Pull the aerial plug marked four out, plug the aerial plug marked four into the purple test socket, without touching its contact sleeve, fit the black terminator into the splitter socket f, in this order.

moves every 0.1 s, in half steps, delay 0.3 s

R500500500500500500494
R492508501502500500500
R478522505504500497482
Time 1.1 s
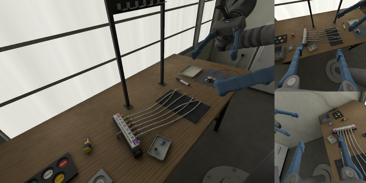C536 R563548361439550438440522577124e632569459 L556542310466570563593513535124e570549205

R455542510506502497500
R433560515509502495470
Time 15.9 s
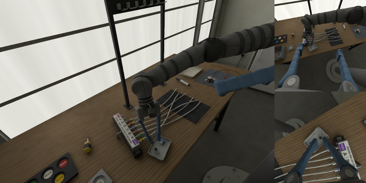C536 R508628333513591460407497464018e576552387 L556542310466570563593513535124e570549205

R506536485
R503524490
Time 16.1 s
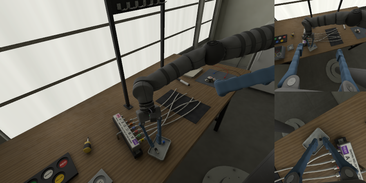C536 R509633331513591460407497464018e576554385 L555542310466570563593513536124e570549205

R501518494
R501514494
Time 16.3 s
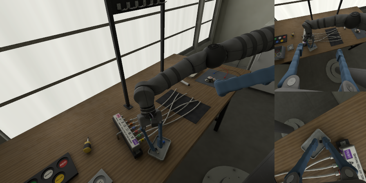C536 R509636329513591460407497464018e577556382 L555542310466570563593513536124e570549205

R500510498
hold
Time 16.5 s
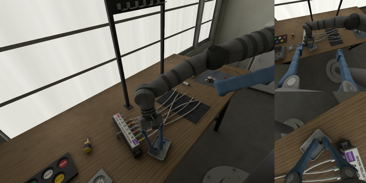C536 R510639328513591460407497464018e577558381 L556542310466570563593513535124e570549205

hold
R500502500500498500481
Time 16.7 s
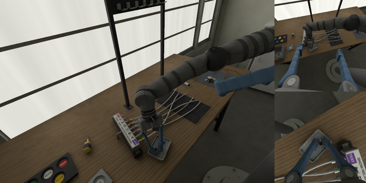C536 R510640328513591460407497464018e578559380 L556542310466570563593513535124e570549205

hold
hold
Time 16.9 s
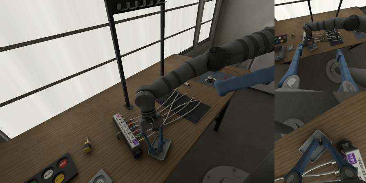C536 R510640328513591460407497464018e578559379 L556542310466570563593513535124e570549205

hold
hold
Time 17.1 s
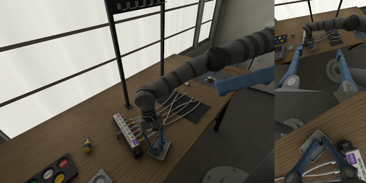C536 R510640328513591460407497464018e578559379 L556542310466570563593513535124e570549205

hold
hold
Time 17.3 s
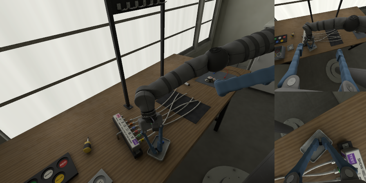C536 R510641328513591460407497464010e578559378 L556542310466570563593513535124e570549205

hold
R497482506500502500500
R494462517500504500500
R490438528500506500500
R488428534500508500500
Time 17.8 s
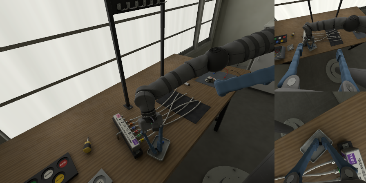C536 R510641328513591460407497464010e578559378 L556542310466570563593513535124e570549205

R485434536500512500500
R479448539500518500500
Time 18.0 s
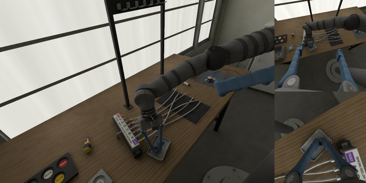C536 R509638329513591460407497464010e577557381 L555542310466570563593513535124e570549205

R472470544500530500500
R464484547500540502500
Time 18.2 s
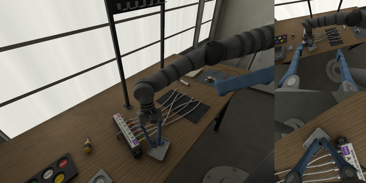C536 R508632331511591460406497467010e577554387 L555542310466570563593513535124e570549205

R458494550501544504500
R456496550501546504500
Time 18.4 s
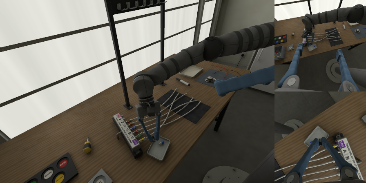C536 R506626335509591459404497471010e576551392 L556542310466570563593513535124e570549205

R456496550501546504500
R456496552501548504500
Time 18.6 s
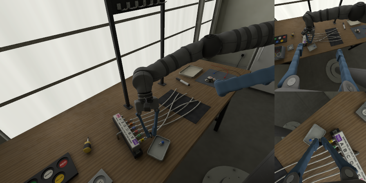C536 R503625339504591459402497482010e577550396 L556542310466570563593513535124e570549205

R456496552501548504500
R456498552501548504500
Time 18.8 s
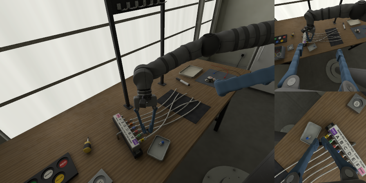C536 R501624343499591459400496493010e578550400 L556542310466570563593513535124e570549205

R456498552501546504500
R456496552501546504500
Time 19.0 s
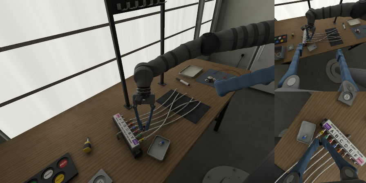C536 R496624348491591460401495511010e579550404 L556542310466570563593513535124e570549205

R456496552501546504500
R456496552501546504500
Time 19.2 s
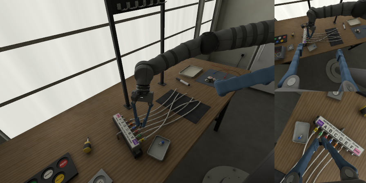C536 R493624352486591461403494522010e579550407 L556542310466570563593513535124e570549205

R457498554500548502500
R457496554502548502500
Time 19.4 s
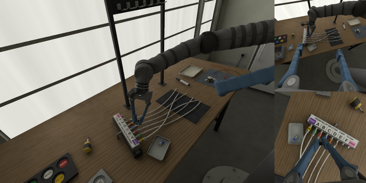C536 R488624358478591465408493539010e580550408 L556542310466570563593513535124e570549205

R458498552503548504500
R462502547503546504500
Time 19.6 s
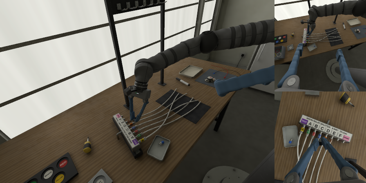C536 R485623361474591467413493549010e580549409 L556542310466570563593513535124e570549205

R467514541503540504500
R473528528500534502500
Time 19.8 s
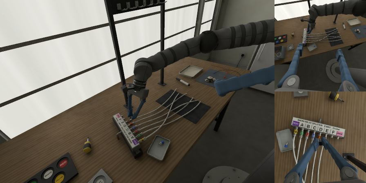C536 R480623367468591473424492564010e580549409 L556542310466570563593513535124e570549205

R482540515502526502500
R490544503500520502500
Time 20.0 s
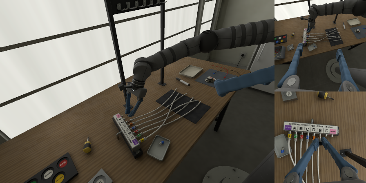C536 R477623372463591479434491575010e580549409 L556542310466570563593513535124e570549205

R494538499
R497530496
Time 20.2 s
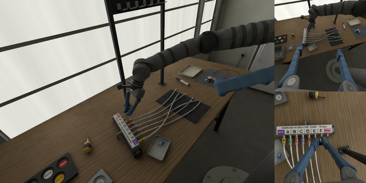C536 R475624374461590482441490580010e579550406 L556542310466570563593513535124e570549205

R498518498
R500508500
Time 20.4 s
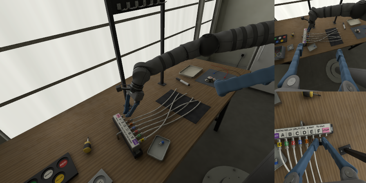C536 R473629375459590486449490585010e579552404 L555542310466570563593513536124e570549205

hold
hold
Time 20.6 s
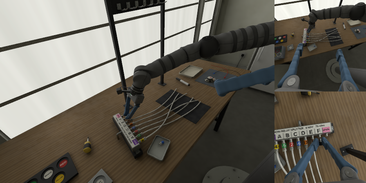C536 R473632375459590487450490586010e579554402 L555542310466570563593513535124e570549205

hold
R500500498502498500500
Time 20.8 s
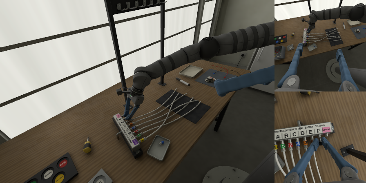C536 R473633375459590487450490586010e579554402 L556542310466570563593513535124e570549205

R497500496502494502500
R493500495
R491500495
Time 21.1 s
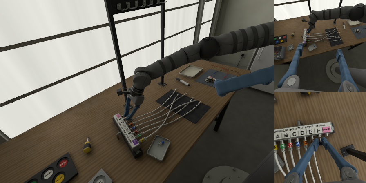C536 R473633375459590487450490586010e579554402 L556542310466570563593513535124e570549205

R491500493
R491498493
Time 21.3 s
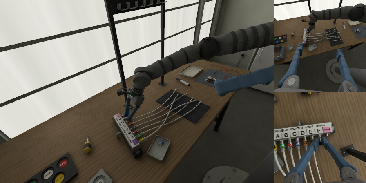C536 R473633375459590487449489585010e579554401 L556542310466570563593513535124e570549205

hold
hold
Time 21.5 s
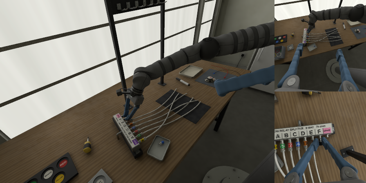C536 R472633374458590486448489585010e579555400 L556542310466570563593513535124e570549205

hold
R498500498
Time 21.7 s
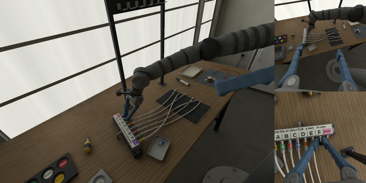C536 R472633374459590486448489585010e578555398 L556542310466570563593513535124e570549205

R498500500500498500510
R498500500500498500505
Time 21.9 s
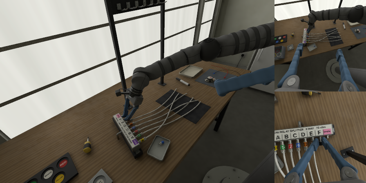C536 R471633374459590487448489585010e578555397 L556542310466570563593513535124e570549205

hold
hold
hold
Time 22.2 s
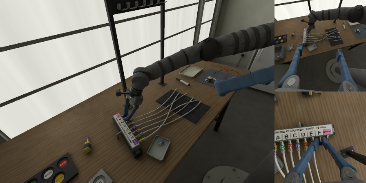C536 R471633374459590487448489585010e578555397 L556542310466570563593513535124e570549205

hold
hold
